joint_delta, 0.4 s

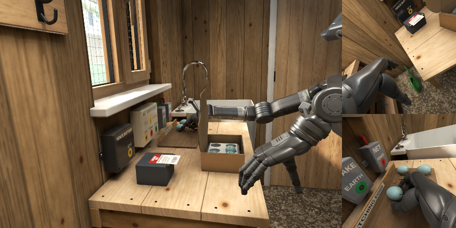R joints 72 21 -47 51 -4 -72 132, 787 -356 832, 76 -2 -65, -2 -100 0, 32, tips 15 15 124, 15 79 126, 7 43 74, -10 40 66, -22 39 60. L joints 17 63 25 120 66 -96 16, 420 436 918, 0 0 -100, -100 0 0, 96, tips 15 12 123, 21 -106 124, 4 -106 125, -13 -107 122, -28 -104 102. Torso joints 186. Base. Camera 512 968 1209, 24 -95 -21, -97 -24 -5

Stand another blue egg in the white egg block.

R500500500501500500500490t500507500i500492500m500500500r500500500l501500499 B500500500
